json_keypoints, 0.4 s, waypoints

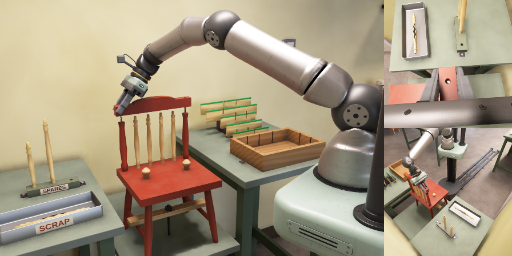R 771 118 274, 22 58 -79, 94 -34 1, 24. Base. Camera -215 820 585, 65 -70 -30, -74 -68 -1
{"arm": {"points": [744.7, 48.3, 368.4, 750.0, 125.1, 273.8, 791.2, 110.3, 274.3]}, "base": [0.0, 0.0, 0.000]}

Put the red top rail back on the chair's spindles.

{"arm": {"points": [747.1, 48.5, 331.3, 761.2, 121.0, 236.1, 781.3, 113.8, 236.0]}, "base": [0.1, 0.0, 0.000]}
